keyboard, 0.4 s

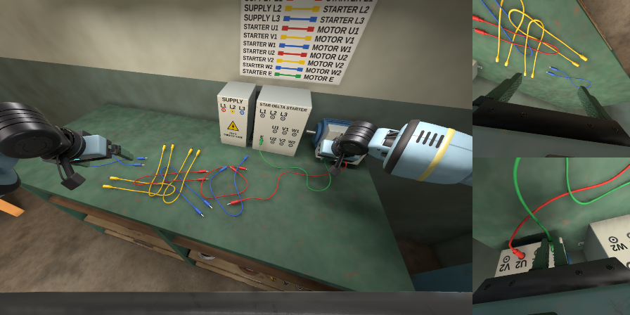R 355 451 430, 13 87 47, -96 -1 28, 10. L -380 339 319, -10 86 49, -98 0 -21, 110. Base. Head 0 46. Camera 1347, 0 72 70, 100 0 0

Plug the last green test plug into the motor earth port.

R> d4 w16 x10
